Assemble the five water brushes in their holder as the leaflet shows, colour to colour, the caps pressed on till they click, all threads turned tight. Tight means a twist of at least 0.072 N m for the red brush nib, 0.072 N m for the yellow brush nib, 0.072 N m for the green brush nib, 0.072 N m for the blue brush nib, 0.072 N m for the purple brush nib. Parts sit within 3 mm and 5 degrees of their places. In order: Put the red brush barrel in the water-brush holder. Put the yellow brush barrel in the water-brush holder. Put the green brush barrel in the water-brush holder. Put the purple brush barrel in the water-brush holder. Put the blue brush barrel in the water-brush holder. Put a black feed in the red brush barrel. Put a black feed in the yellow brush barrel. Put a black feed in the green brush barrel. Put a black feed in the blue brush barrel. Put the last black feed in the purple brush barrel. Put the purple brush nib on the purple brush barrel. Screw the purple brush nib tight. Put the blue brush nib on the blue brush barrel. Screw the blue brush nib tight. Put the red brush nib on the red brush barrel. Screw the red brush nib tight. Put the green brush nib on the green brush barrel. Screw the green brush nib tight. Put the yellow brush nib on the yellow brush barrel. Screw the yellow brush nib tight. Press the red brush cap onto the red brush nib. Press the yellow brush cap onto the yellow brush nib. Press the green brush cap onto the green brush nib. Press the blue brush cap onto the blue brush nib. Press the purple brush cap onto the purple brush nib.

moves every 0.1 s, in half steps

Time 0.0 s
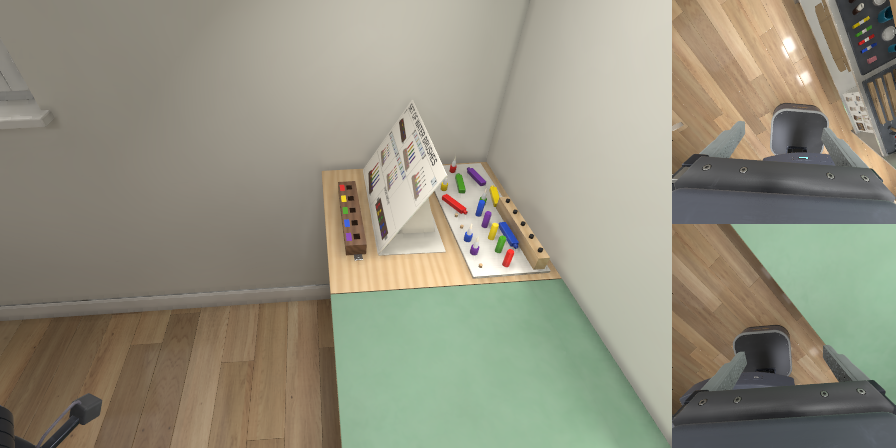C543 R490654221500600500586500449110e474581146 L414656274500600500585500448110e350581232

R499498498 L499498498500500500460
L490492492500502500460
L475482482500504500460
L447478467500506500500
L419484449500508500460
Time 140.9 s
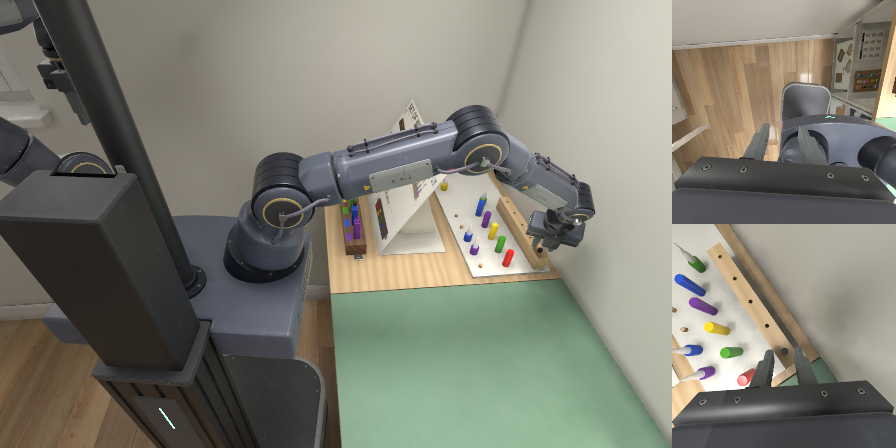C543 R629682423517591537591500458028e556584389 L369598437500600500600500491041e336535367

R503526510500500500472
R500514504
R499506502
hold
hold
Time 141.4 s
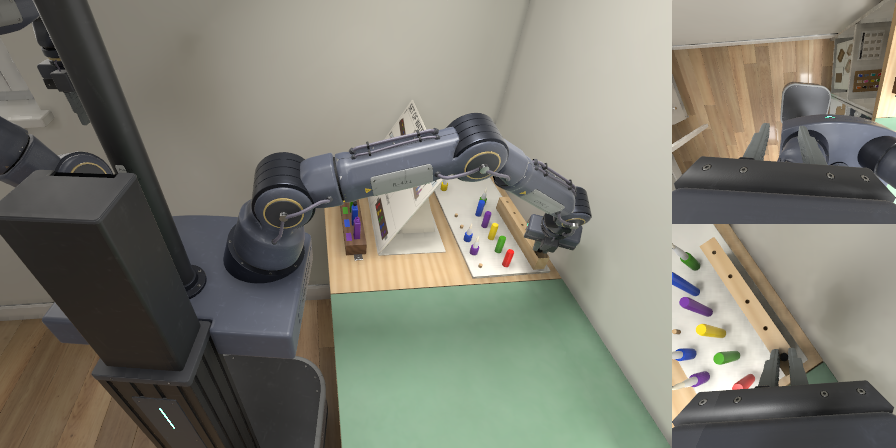C543 R630686425517591537591500458011e557588390 L369598437500600500600500491041e336535367

hold
hold
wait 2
R498478499
R498460499
R498446499
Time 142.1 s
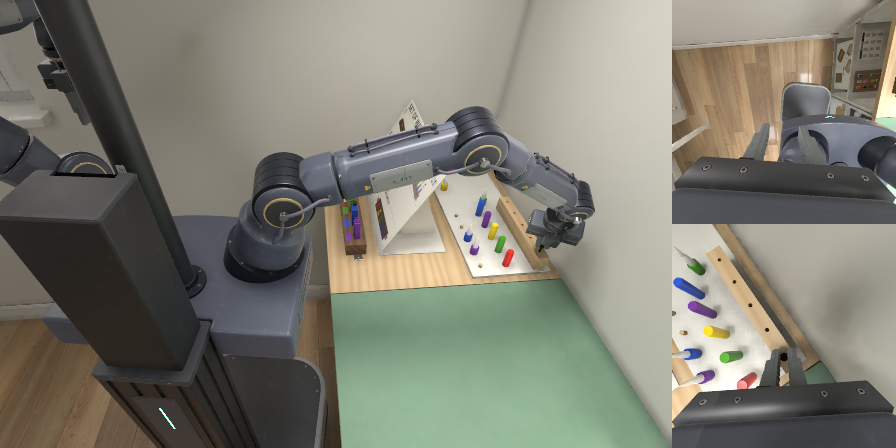C543 R630681425517591537591500458010e556585390 L369598437500600500600500491041e336535367

R496446500
R479446499500494500500
R458446497497488501500
R426450494497480501500
R397456491497474501500
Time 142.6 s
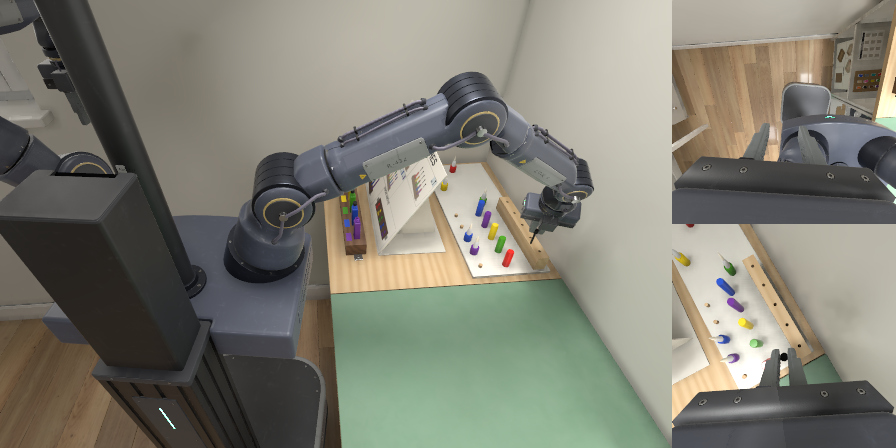C543 R619668424513592538595500468010e551570388 L369598437500600500600500491041e336535367

R378466489497470501500
R373472491495468502500
R373476491495466502500
R370476494495464502500
R374478496497462501500
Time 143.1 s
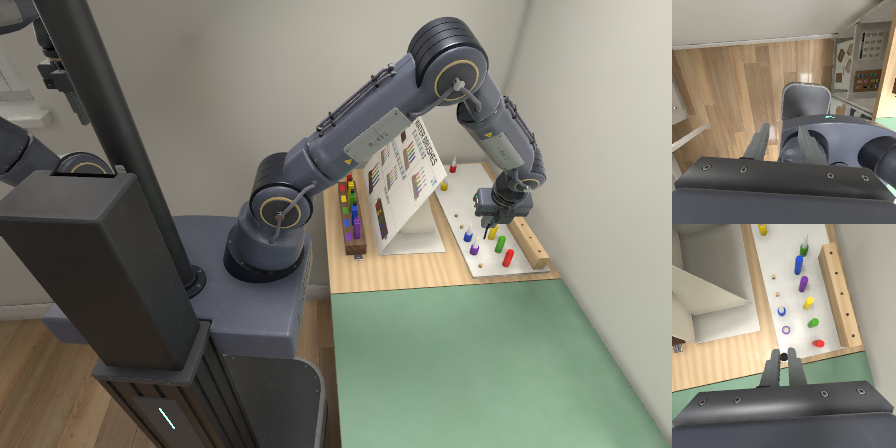C543 R586661422501593536600500498010e537550383 L369598437500600500600500491041e336535367

R370478499497460501500
R371480501497456501500
R372480506497452501500
R372482512497448501500
R371482520499444502500
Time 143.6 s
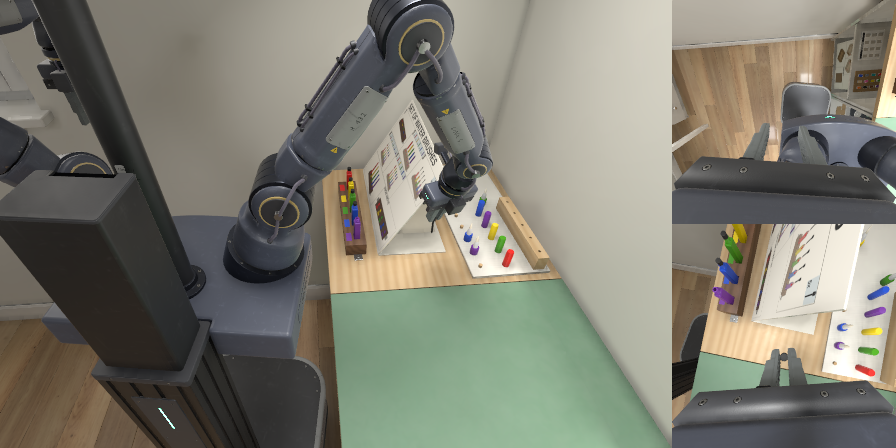C543 R552656423487594531592500539010e523537382 L369598437500600500600500491041e336535367

R376484530501440503500
R378488540501436503500
R384492548503438503500
R387498556505442504500
R396506562504450506500
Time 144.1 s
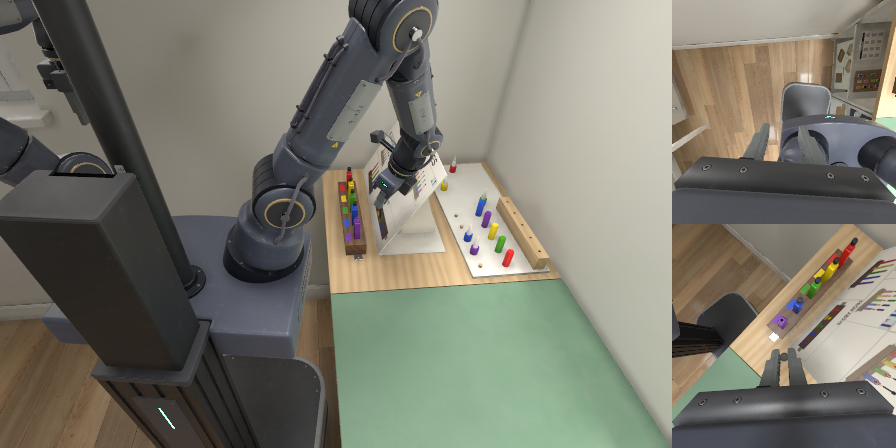C543 R521654436470593521558500582010e518534385 L369598437500600500600500491041e336535367

R410514563504460506500e541528526
R440526546504476506500
R469534525503488503500
R485524512
hold
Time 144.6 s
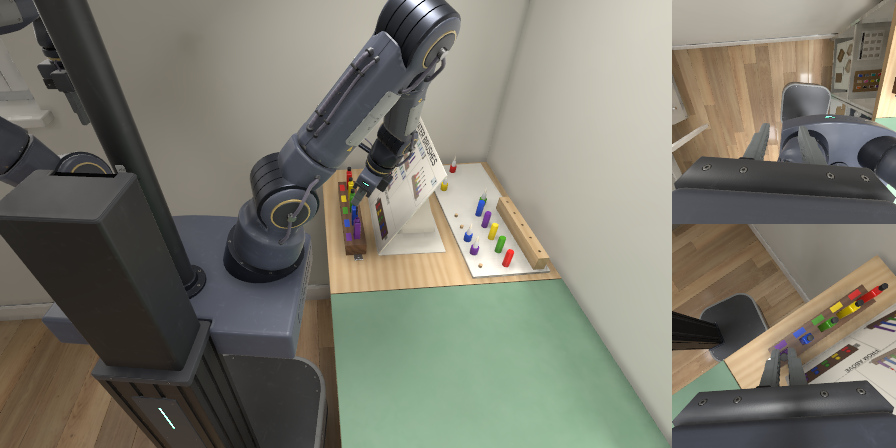C543 R509660444463591518543500590010e527541391 L369598438500600500600500491041e336535367

R501500498500500500500
R501500498
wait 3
R501498498
hold
R501500498
hold
hold
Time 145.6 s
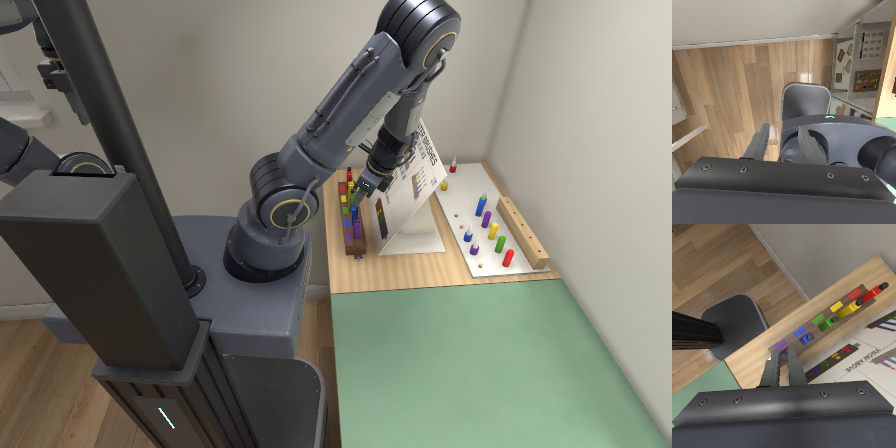C543 R510660444463591518543500590010e528541391 L369598437500600500600500491041e336535367

hold
R501506498
R501514498
R500518500
R500518500
R498520499
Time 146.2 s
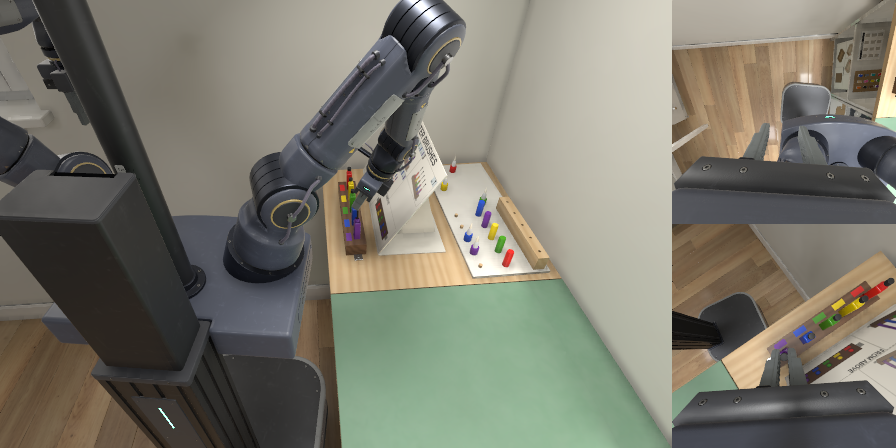C543 R510664444463591518543500590010e530544393 L369598437500600500600500491041e336535367

R499524497
R499526497
R500526500
R500526500
R498524499
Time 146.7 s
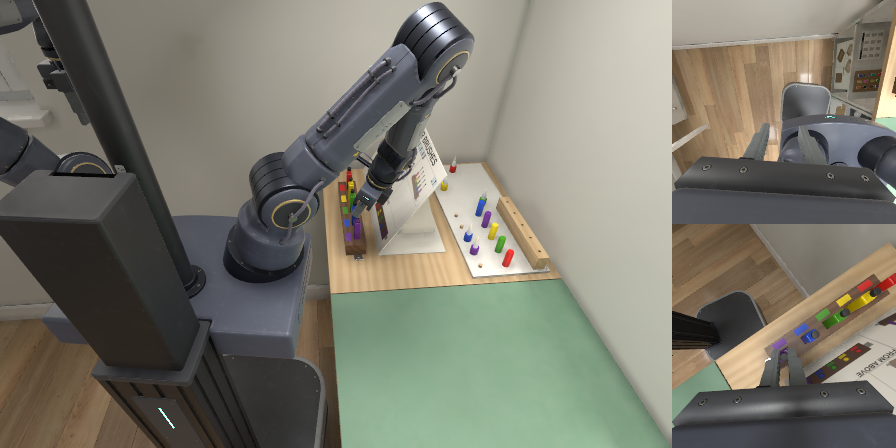C543 R510671444463591517543500590010e535549396 L369598437500600500600500491041e336535367

R498516499
hold
hold
R501502498500500500500
hold
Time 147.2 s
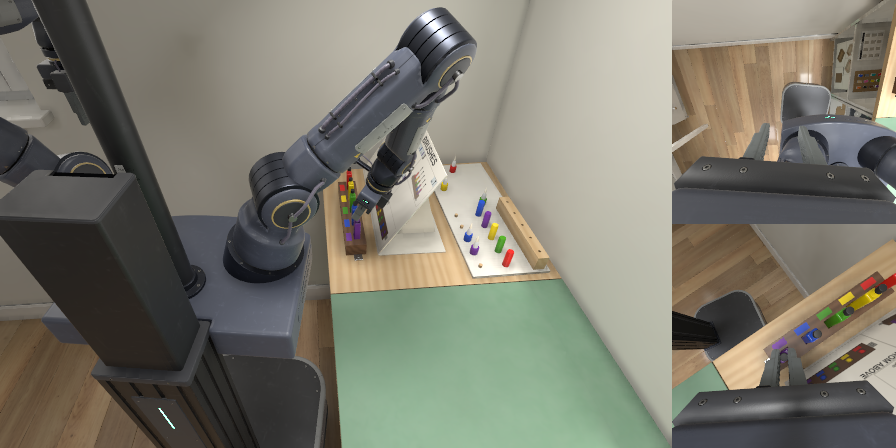C543 R510673444463591518543500590010e536550397 L369598437500600500600500491041e336535367

hold
R498502499500500500513
hold
hold
hold
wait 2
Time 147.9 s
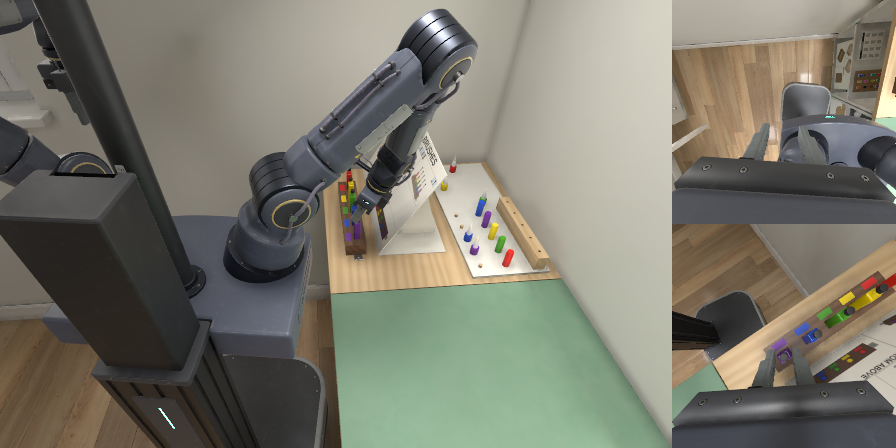C543 R510673444463591518543500590023e537551397 L369598437500600500600500491041e336535367

R501494498
R509478493
R519464484500498500514
R538460461499490497500
R556464435500480496500
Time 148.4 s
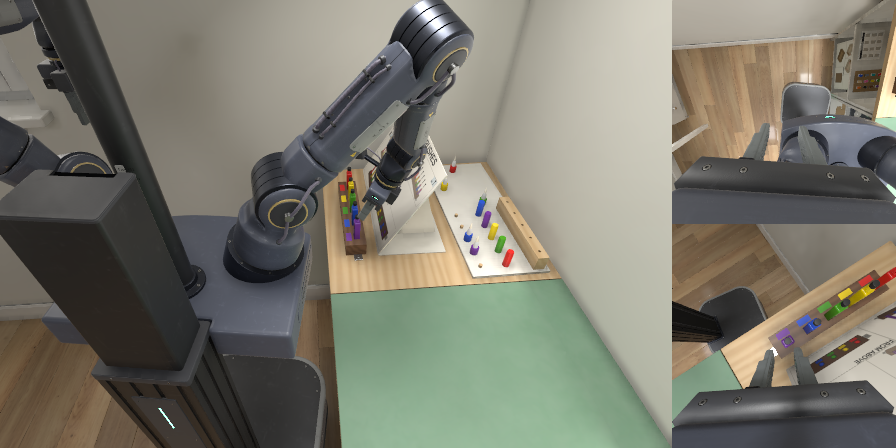C543 R516666438463592515539500592035e533546391 L369598438500600500600500491041e336535367

R570480415498472495500
R581492404496468492500
R594500407496472488500
R607500418496480483500
R619500444495492479500
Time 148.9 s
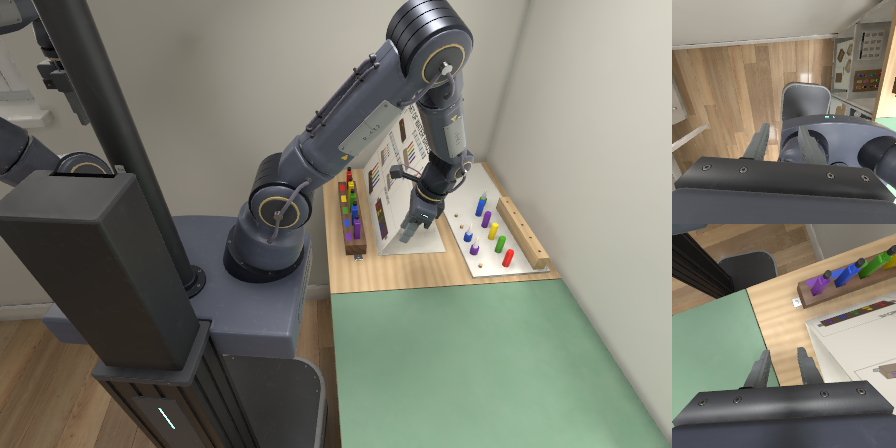C543 R538664417469595506518500598037e530543382 L369598437500600500600500491041e336535367

R629498469495502474500
R637502493494508470500
R634508518494510470500
R623518542495506474500
R612530559497502480500
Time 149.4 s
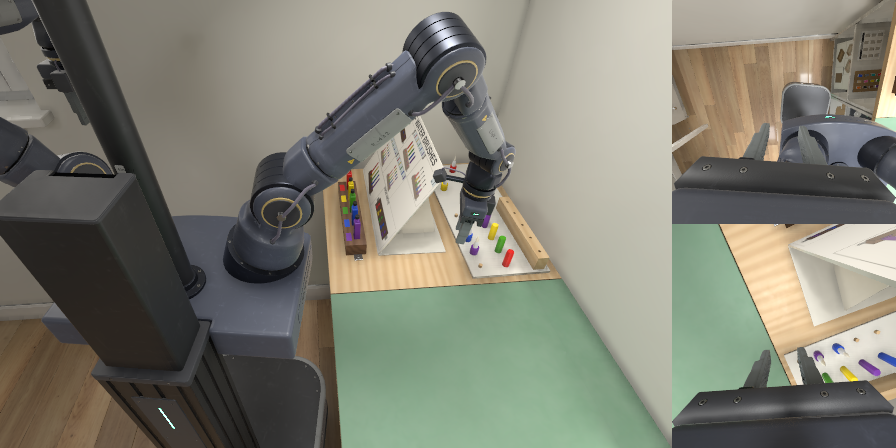C543 R572666417492600502522500598037e536549384 L369598437500600500600500491041e336535367

R599542573497496486500
R582550578497492490500
R555552563500492494500
R528546538
R513528518501498496500
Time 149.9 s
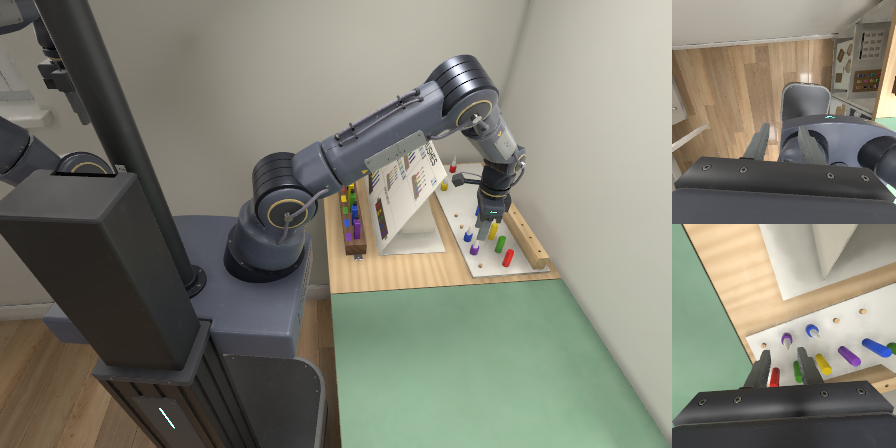C543 R591679433499600500517500598037e548566395 L369598438500600500600500491041e336535367

R502508507
hold
hold
hold
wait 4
R497514501
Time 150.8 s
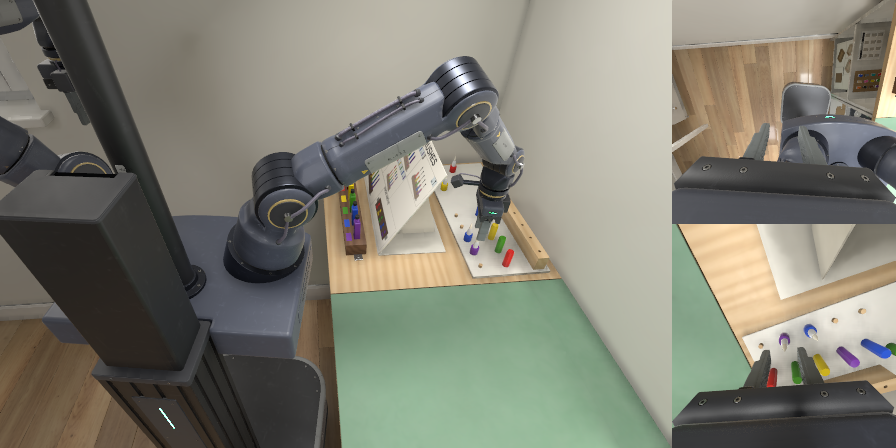C543 R591680434500600500517500599037e548567396 L369598437500600500600500491041e336535367

R497530501
R498540499
R500542500
R498542499
R498540499
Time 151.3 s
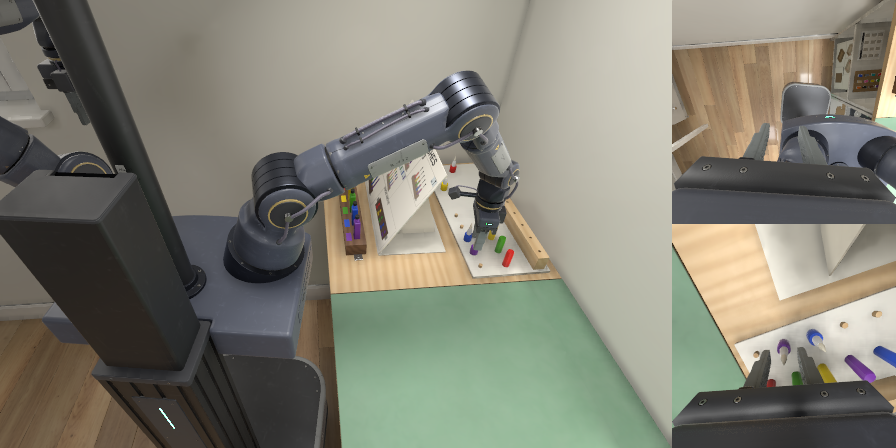C543 R591690434500600500517500599037e551574398 L369598437500600500600500491041e336535367

R498536499
R498530499500500500478
R498518499
R498508499
hold
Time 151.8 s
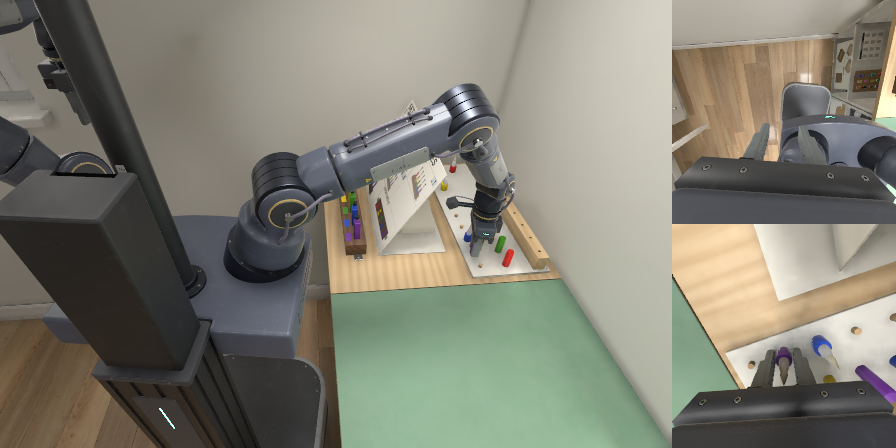C543 R591697434500600500517500599021e553579399 L369598437500600500600500491041e336535367

hold
hold
hold
R499478497500498500490
R496458494499496497500
R485446477500484489500
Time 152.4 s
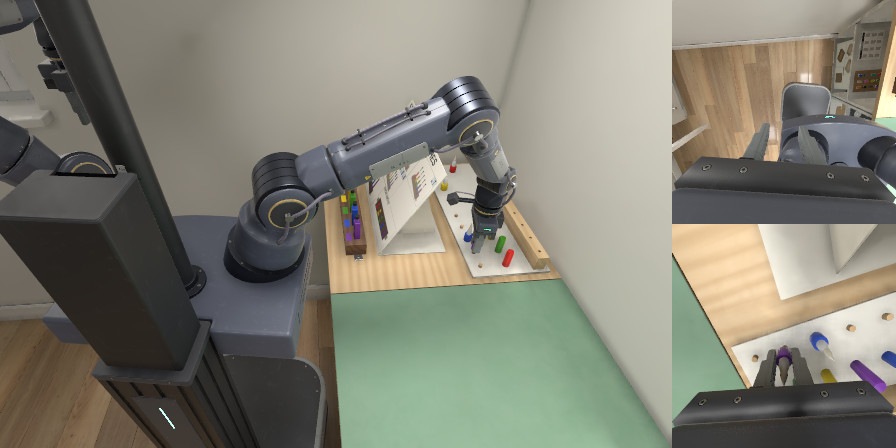C543 R591692433501600500514500599021e552576398 L369598438500600500600500491041e336535367

R470448459498470482500
R459450438499454474500
R448456427501444468500
R440464433504444472500
R432466443506448477500
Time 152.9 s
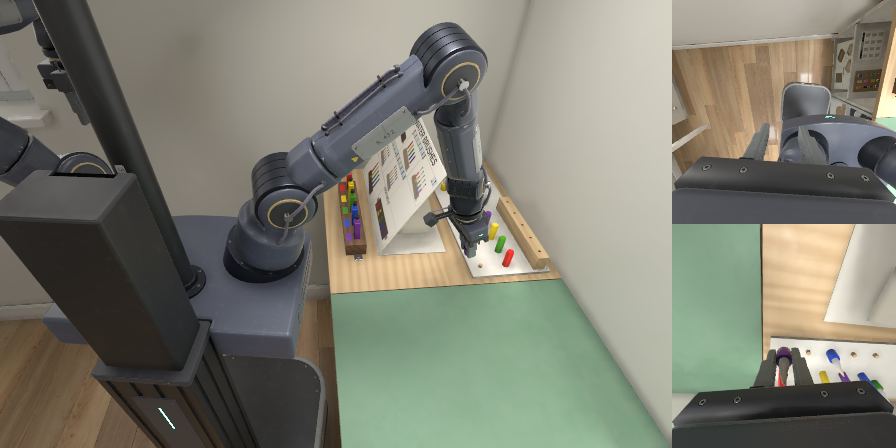C543 R579680417525597507470500595021e540554393 L369598437500600500600500491041e336535367

R431472462506458483500
R434478477505468491500e453464564
R424478491503472497500e453470557
R404474499500474500500e450466537
R390472510497478503500e445462522
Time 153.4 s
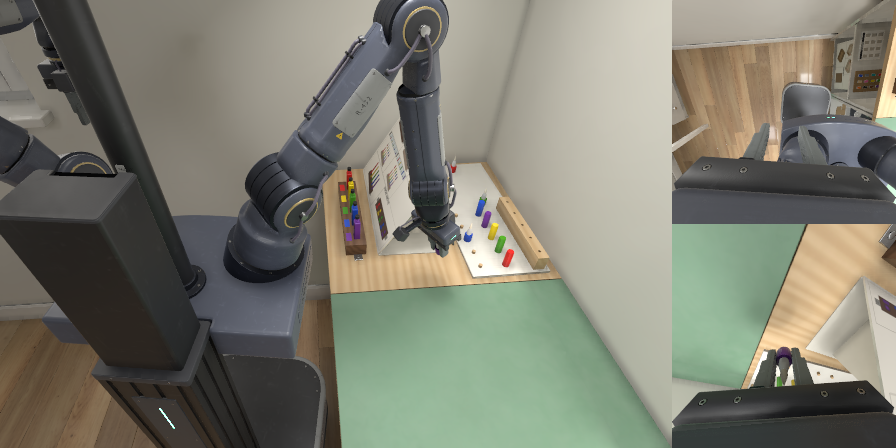C543 R557674413527595518444500583021e527543404 L369598437500600500600500491041e336535367

R383474527492484510500e441460514
R385478538488488515500e443466511
R389480546487488517500e445470509
R392480554487482517500e451474505
R397480564486474516500e465482496
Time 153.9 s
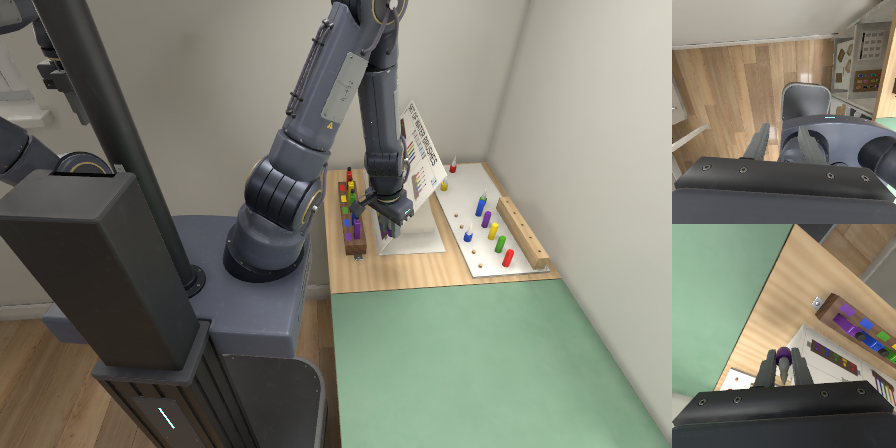C543 R528668424513599511433501574021e512534407 L369598438500600500600500491041e336535367

R402480574486464516500e481490495
R418480583484454513500
R438488575487454512500
R458504557490464509500
R476514536493478506500
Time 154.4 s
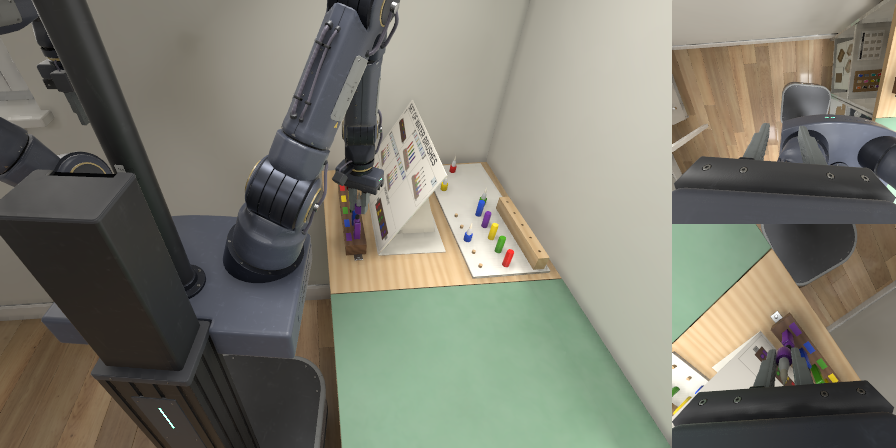C543 R511666442500600500411500546021e510534411 L369598438500600500600500491041e336535367

R490510515497490503500
R499502504500496500500
hold
hold
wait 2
R503500499
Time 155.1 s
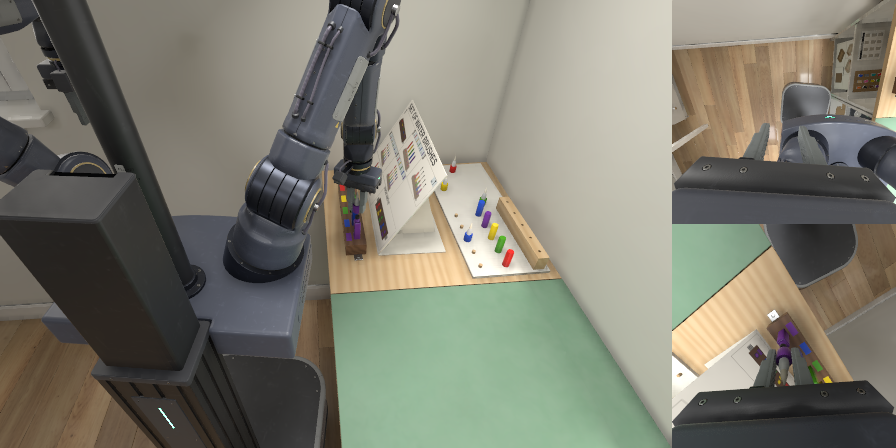C543 R510667444500600500410500543021e511536414 L369598438500600500600500491041e336535367

hold
hold
hold
R499504497500476500500
R501510498500452500500e522510499
R501516498502448501500e530516499
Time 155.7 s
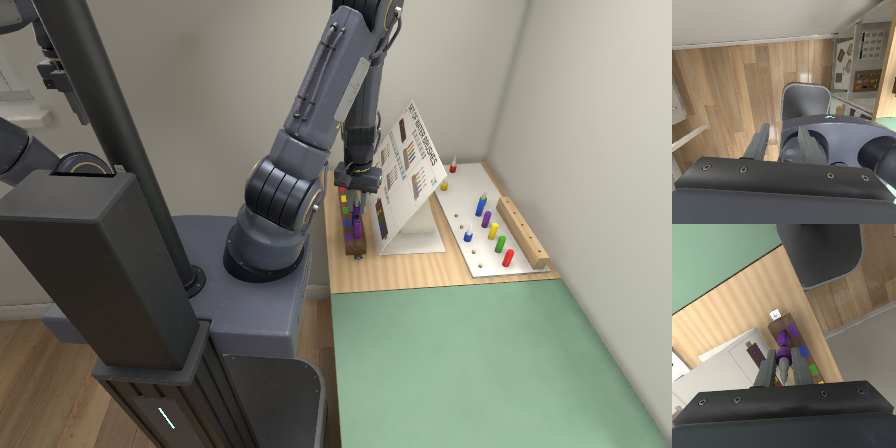C543 R510667443500600499405500532021e513537414 L369598438500600500600500491041e336535367

R501518498502460501500e532518501
R499518497500478500500e523518506
R500516500500492500500e515514512
R500516500e507512515
R498516499500506500500e502510518
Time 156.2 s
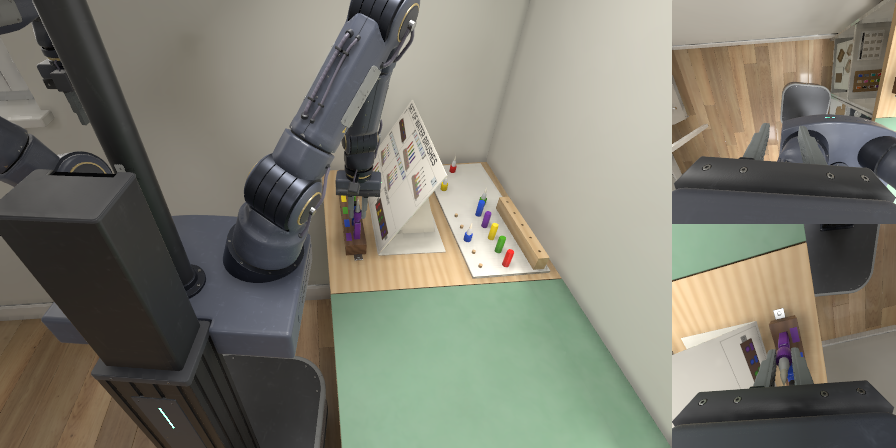C543 R511673443500600500400500508021e518541416 L369598438500600500600500491041e336535367

R499510497500532500500
R501506498500566500500
R501506498500592500500
R501506498500610500500
R501506498500616500500
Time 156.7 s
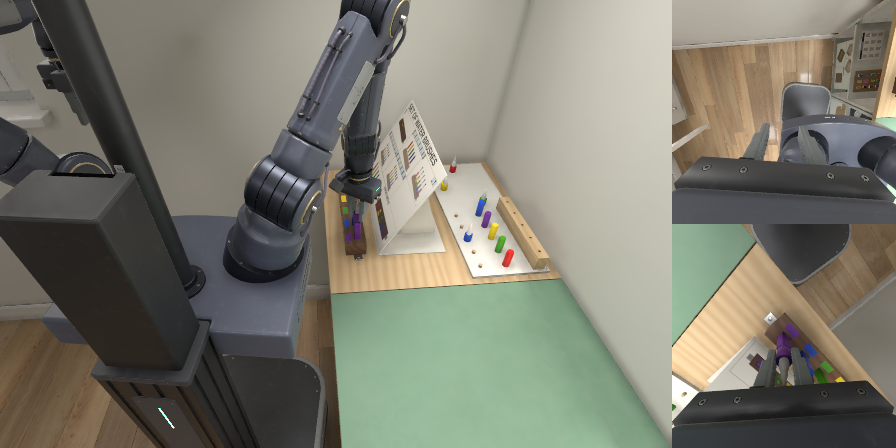C543 R511673443500600500417500556021e514540419 L369598437500600500600500491041e336535367

R500506500500616500500
R500506500500618500500
R501506498500618500500
R501506498500620500500
R500506500500620500500
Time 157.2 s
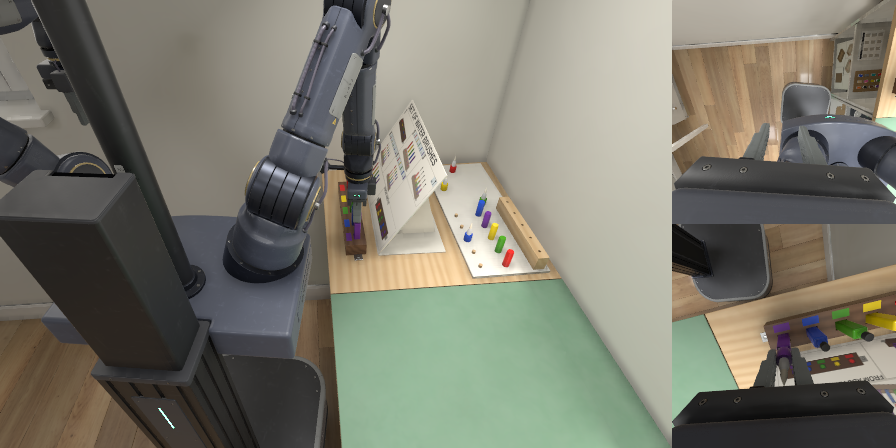C543 R511673444500600500518500598021e507539424 L369598437500600500600500491041e336535367

R500506500500616500500e468502529
R501506498500616500500
R501506498500618500500
R501506498500618500500
R501506498500616500500
